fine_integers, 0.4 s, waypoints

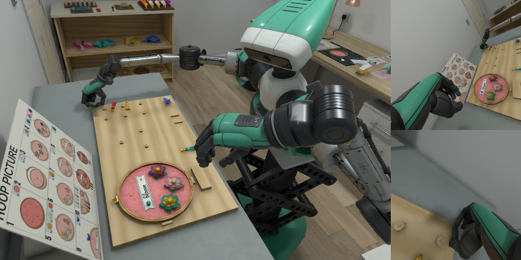R 762 -331 838, 1 0 -100, 100 0 1, 1, tips 18 34 106, 19 56 108, 7 44 73, -10 40 65, -21 39 58. L 440 382 1157, 20 -16 -97, -77 59 -26, 12, tips 15 -33 125, 21 -60 125, 4 -60 126, -12 -61 122, -28 -63 109. Base. Camera 583 724 1504, -21 -76 -61, -97 22 6
76231,-33133,83819,22218,22187,120,117,1771,3369,10579,1859,5607,10759,659,4365,7302,-973,4003,6504,-2123,3938,5846,44004,38233,115656,-13327,27023,-3595,1196,1472,-3326,12471,2104,-6013,12533,412,-6033,12565,-1247,-6114,12175,-2752,-6302,10931,0,0,0

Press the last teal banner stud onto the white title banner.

76231,-33125,83819,22215,22188,123,0,1835,3920,10339,1956,4925,10464,662,4366,6887,-970,3999,6093,-2043,3988,5492,43996,38241,115660,-13326,27023,-3596,1210,1460,-3291,12461,2103,-6011,12560,413,-6047,12571,-1249,-6075,12178,-2733,-6338,10930,-7,-15,-5
